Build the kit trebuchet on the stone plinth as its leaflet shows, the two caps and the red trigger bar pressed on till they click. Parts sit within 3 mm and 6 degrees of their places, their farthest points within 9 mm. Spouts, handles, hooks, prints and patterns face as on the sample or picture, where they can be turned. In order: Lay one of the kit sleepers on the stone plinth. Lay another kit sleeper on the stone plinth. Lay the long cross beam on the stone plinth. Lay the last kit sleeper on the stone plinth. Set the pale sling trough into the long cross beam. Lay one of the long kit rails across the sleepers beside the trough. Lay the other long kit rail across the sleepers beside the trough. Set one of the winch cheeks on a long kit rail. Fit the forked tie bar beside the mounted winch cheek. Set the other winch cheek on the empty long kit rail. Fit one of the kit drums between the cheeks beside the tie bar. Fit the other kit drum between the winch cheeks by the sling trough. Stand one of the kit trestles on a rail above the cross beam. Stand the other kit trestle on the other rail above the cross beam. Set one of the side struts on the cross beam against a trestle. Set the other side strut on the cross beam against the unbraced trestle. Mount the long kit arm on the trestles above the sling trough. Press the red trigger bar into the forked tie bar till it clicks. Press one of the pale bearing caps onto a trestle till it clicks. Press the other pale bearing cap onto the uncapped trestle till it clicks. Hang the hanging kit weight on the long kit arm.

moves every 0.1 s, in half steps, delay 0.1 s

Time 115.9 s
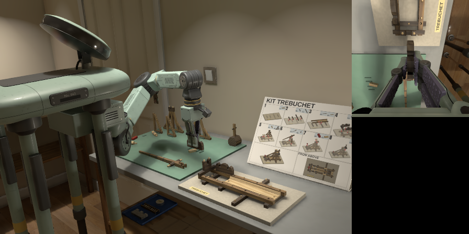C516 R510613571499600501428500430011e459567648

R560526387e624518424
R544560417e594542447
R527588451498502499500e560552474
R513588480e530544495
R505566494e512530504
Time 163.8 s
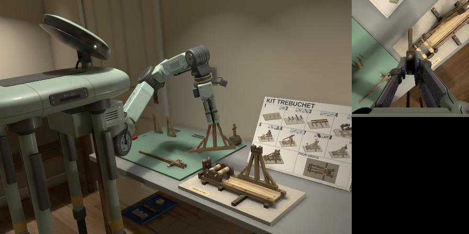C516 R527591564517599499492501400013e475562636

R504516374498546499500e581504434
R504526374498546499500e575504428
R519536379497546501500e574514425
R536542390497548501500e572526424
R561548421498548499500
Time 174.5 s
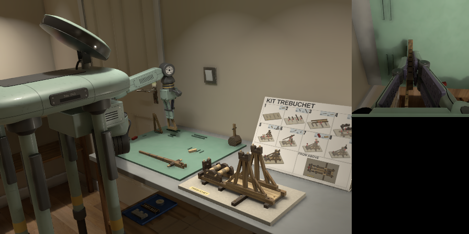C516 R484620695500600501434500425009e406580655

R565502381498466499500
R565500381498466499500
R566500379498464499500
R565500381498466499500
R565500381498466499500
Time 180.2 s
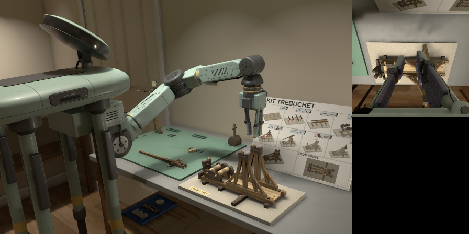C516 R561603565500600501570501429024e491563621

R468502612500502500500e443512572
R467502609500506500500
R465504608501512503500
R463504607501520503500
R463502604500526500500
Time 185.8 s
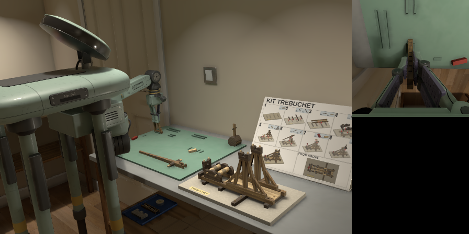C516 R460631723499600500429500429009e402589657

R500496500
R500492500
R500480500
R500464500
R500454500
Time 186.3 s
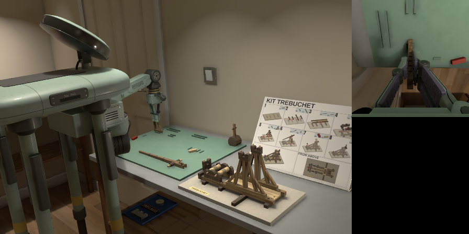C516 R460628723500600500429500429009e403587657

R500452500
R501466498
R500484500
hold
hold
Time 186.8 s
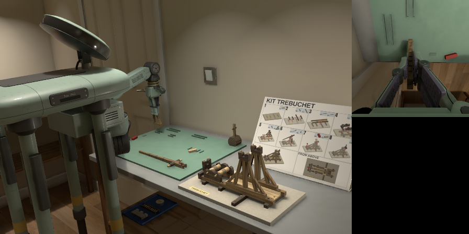C516 R460620723500600500429500429009e405583656

hold
R498500468500504500500e471486487
R498498434500510500500e443478475
R495496399500516500500e422482465
R495494378498520499500
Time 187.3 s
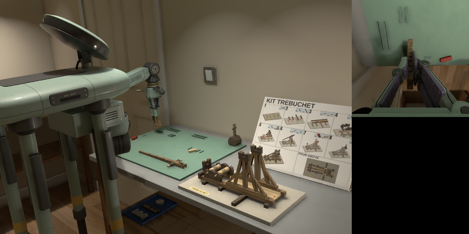C516 R460620711499600501425500434009e395580652

R496496368496522498500
R498494367496522498500
R502496364497522501500
R503496367497522501500
R505496366497522501500
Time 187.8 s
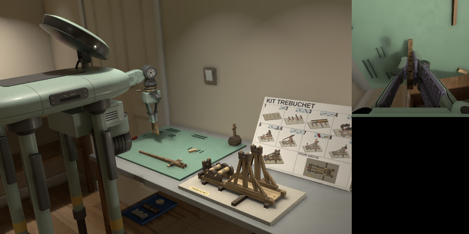C516 R460619680500600501414500449009e381579644

R507496367496522500500
R514496363496524500500
R516494367497524501500
R519494366498526499500
R521496367498526499500e514480503
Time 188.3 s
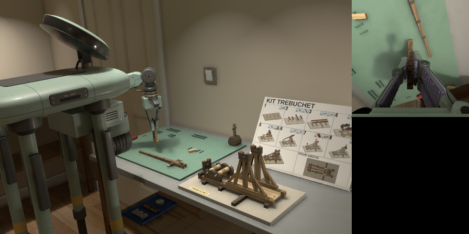C516 R463618645499600501405500468009e376577639

R524496369497524501500
R529496369497526501500e551480528
R532496371496526500500e567476532
R534496371496526498500e584466529
R538494371498526499500e622478546
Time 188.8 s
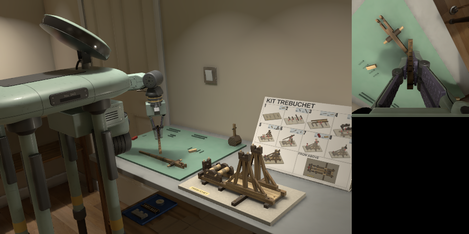C516 R470617611499600501400499490009e386571643

R543494376498528499500e657492553
R549496377497528501500e672480536
R550496380497528501500e656452498
R553496383498528499500e639436470
R556496389496526498500e646458464
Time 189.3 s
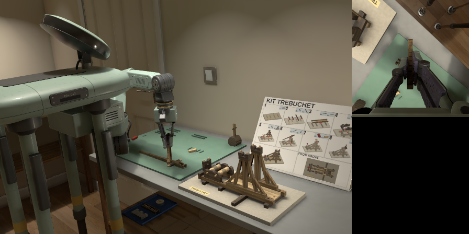C516 R484616576499600501402499518009e431558648

R562496392496526498500e674500467
R564496396496528498500e690534462
R570500394498528499500e695558447
R577502393499530497500e693578425
R583510394499530497500e667574410
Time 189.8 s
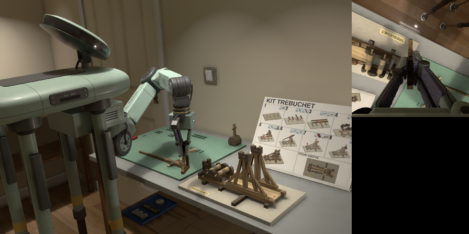C516 R501615549499600500409499542009e479566635

R586514398499530497500e621542404
R591516400499530497500
R595516407499530497500
R596518417498528499500
R599522429499524497500
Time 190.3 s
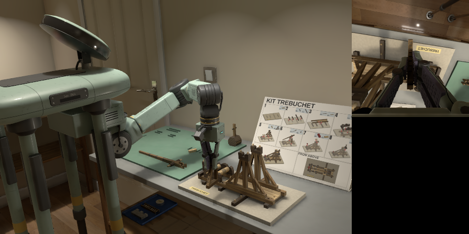C516 R525620524498600501423498564009e504574610

R587524448497518496500
R570522464497512496500
R546514481499508497500
R521506490
hold
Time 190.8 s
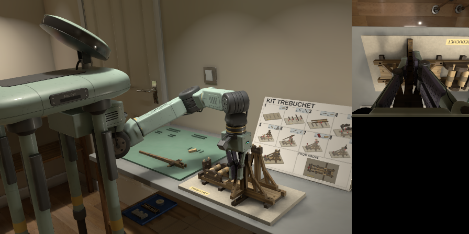C516 R540624516500600500430499572009e510578600

hold
hold
R502502501
R502504501499498502500
R502506501
R502508501
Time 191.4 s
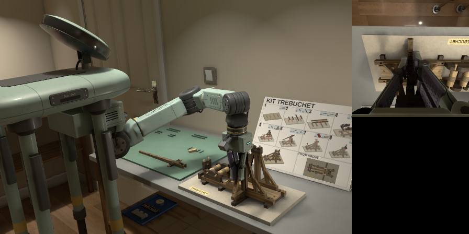C516 R540625516499600500430499571009e510578600

R502510501
R500510500
R500510500
R500512500
hold
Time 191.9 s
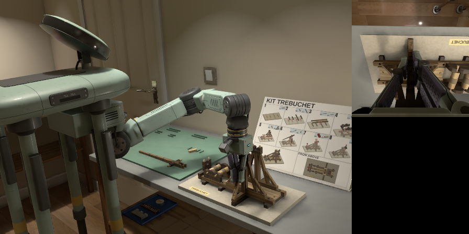C516 R540627516499600500430500571009e510579600

R500504500
R500500500
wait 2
R500500500498500499510
R500500500498500499507
hold
R500500500
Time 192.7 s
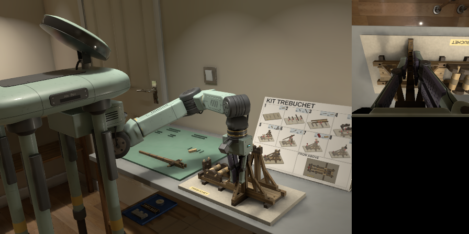C516 R540627516500600499430500571016e510579601

R500498500
R500494500
R500474500
R500448500
R500416500502500501511
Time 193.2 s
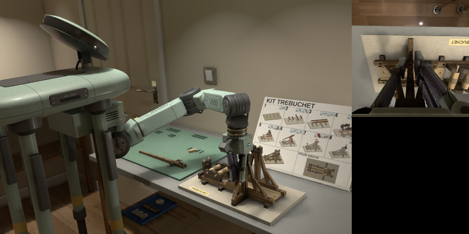C516 R540623516500600499430500571016e509577600

R500388500
R491378513500496500500
R474390538500486500500
R455428567500474500500
R439480588499466502500
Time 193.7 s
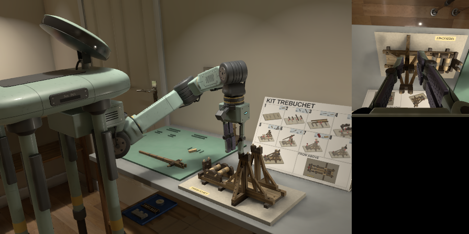C516 R538598520499600499427500568027e504566599

R433518601496462503500
R428536607498460504500
R428540607498460504500
R427540604498458504500
R429540603498458504500
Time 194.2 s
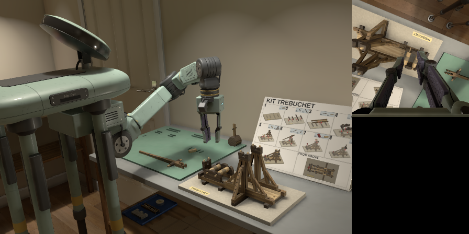C516 R519601547500600497407501537027e484567632

R429542605498460504500
R429542605499460502500
R428540602497460501500
R428540602496460503500
R429540603498460504500
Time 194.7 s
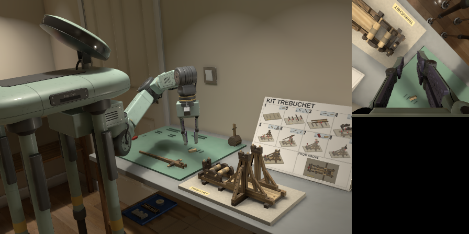C516 R500611574501600494400501501027e453578655

R429540603499460502500
R427540604499460502500e327544526
R428540602497460501500e301516498
R428540602497460501500e286490465
R429538603500460500500e311512453
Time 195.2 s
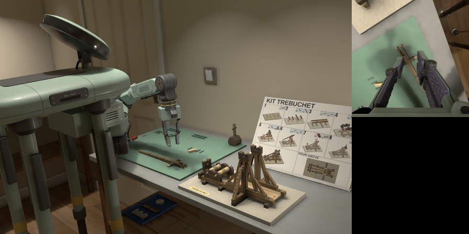C516 R483620599503600492405500469027e417587660

R429538603500460500500e339526441
R432540598498462499500e360526431
R435540593500464500500e382530433
R448538577500470500500
R466534554500480500500
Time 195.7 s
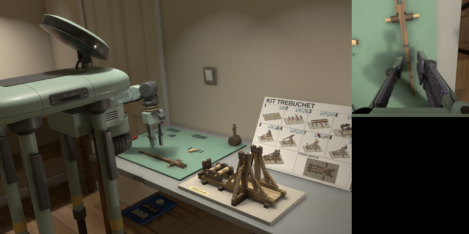C516 R463632626507599492423500436027e371595641

R479526532502488501500
hold
hold
hold
hold
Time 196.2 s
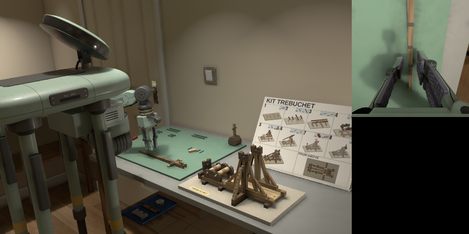C516 R460636632507599492428500430027e368598639

R500512500
R501524498
R501536498
R502538501
R502534501
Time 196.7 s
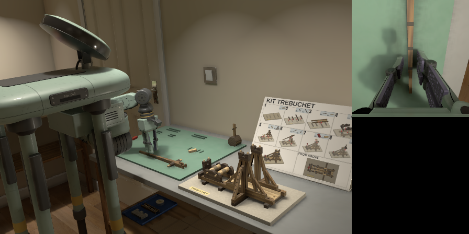C516 R460641632507599492428500430027e368602639

R500524500501500498500
R498512499
hold
hold
R502500501500500500473
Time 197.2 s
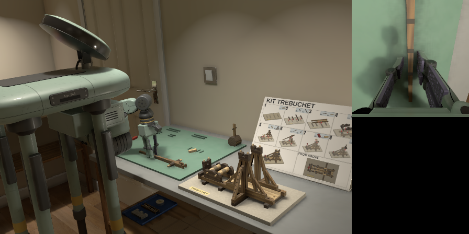C516 R460646632508599493428500430027e367604638

hold
hold
hold
hold
hold
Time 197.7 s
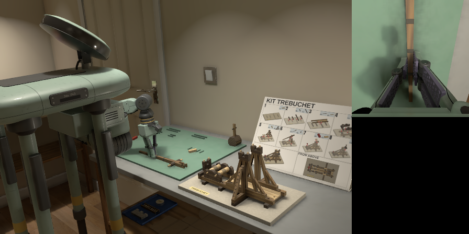C516 R460646632508599493428500430010e367604638

hold
hold
hold
R500494500
R500486500
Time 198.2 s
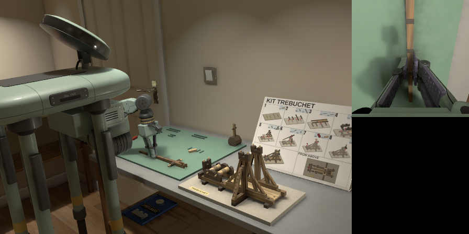C516 R460645632508599493428500430010e367604638

R500470500
R500458500
R498454499
R500460500
R500476500
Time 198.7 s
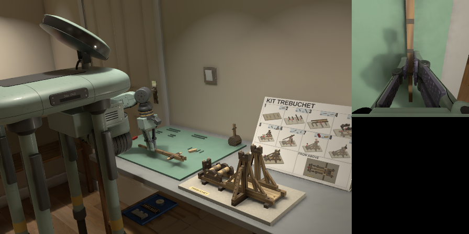C516 R460636632508599493428501430010e368599639

R500492500
hold
R500500500
R500500504
R501504534e494476490
R503510569e496472491
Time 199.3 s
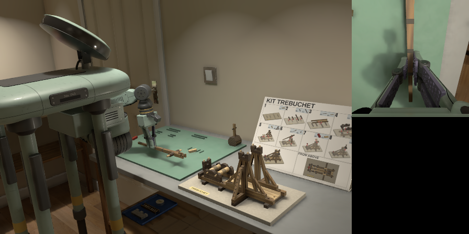C516 R460635635507599493428500431010e368596638

R504514598e507492504
R505520610
R504520598
R502516571502500501500
R502506537
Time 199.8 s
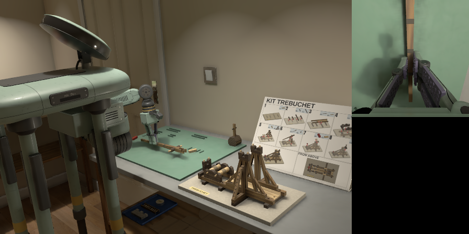C516 R461639657507599492428500430010e370597640

R501502512
hold
hold
hold
R500502500
R500504500
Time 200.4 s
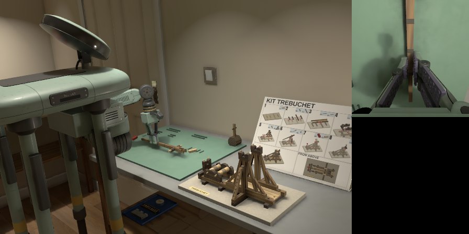C516 R461640660507599493428500430010e371597641

R500508500
R500510500
R500510500
R500510500
R500510500
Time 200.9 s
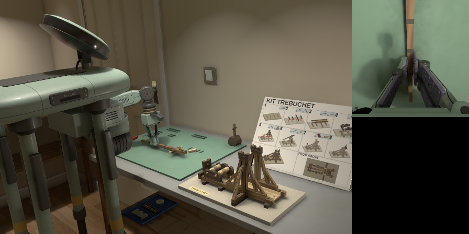C516 R461642660507599493428500430010e371599641

R500510500
R500510500
R500510500
R501510498
R501510498
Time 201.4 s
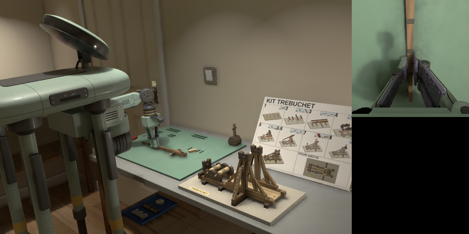C516 R461645660507599493428500430010e371600641

R500510500
R500508500
R500500500
hold
hold
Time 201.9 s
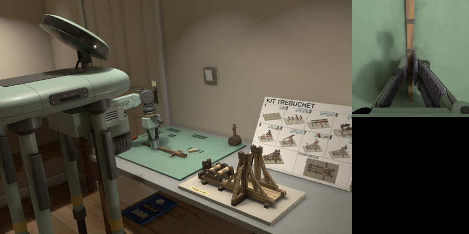C516 R461646660507599492428500430010e370601641

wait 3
R500500500500500500510
R499500502500500500509
hold
R500500500
hold
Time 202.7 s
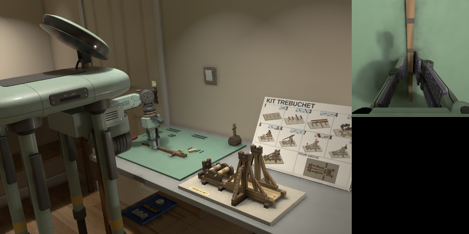C516 R461646660507599492428500430019e370601641

R500496500
R500492500
R509478491502500501500
R523462478503498504508
R541458458506498505500
R557464441509498509500
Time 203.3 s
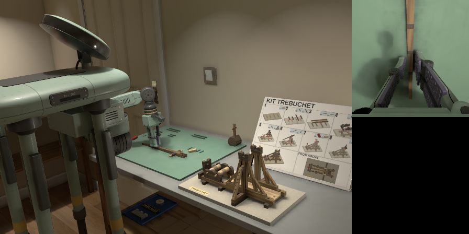C516 R464640657506600494429500430020e375595644

R557480441509500509500
R544492457506500505500
R524498474
R510500489500498500500
hold
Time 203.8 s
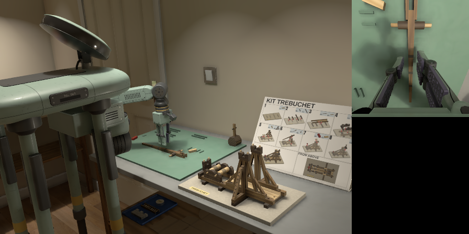C516 R475636646500600500429500430027e385587649

R499500502500500500500
hold
R500508500
R500520500500502500500
R500534500
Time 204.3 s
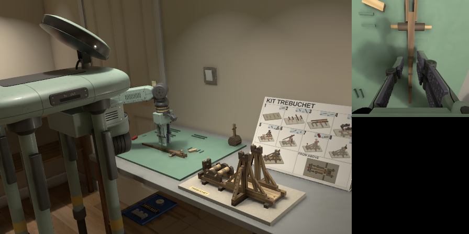C516 R475637646500600500429500429027e385587649

R500540500
R500538500
R500526500
R498514499
R498506499
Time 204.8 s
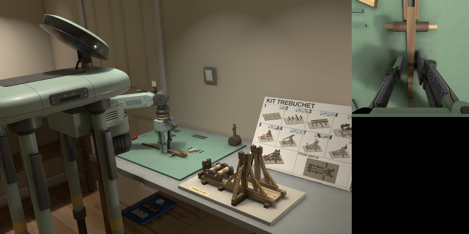C516 R475646646500600500429500430027e385592650

R500502500
R500500500499500502473
hold
hold
hold
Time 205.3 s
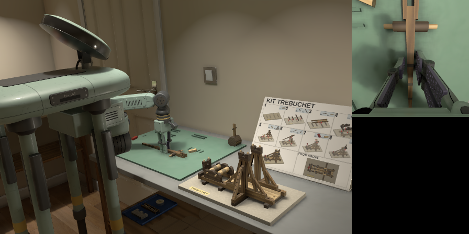C516 R475646646499600500429499430014e385592650

hold
hold
hold
R500496500
R500490500
